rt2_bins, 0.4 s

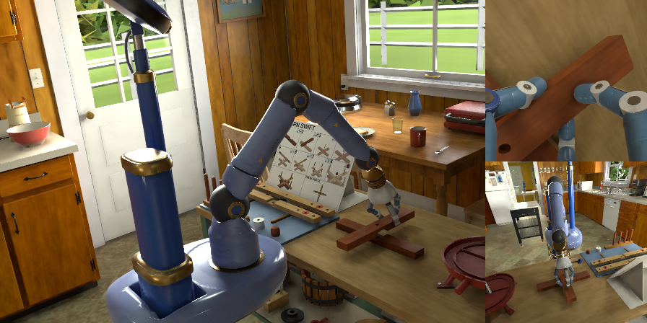R 600 -111 862, 41 -2 -91, 45 -87 22, 37, tips 0 -31 147, 15 9 144, -27 16 147. Base. Camera -651 -1132 1617, 53 79 -31, 80 -59 -11

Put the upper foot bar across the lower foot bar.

0 128 129 124 130 128 128 216 128 128 128 128 128 128 128 128 128 128 128 128
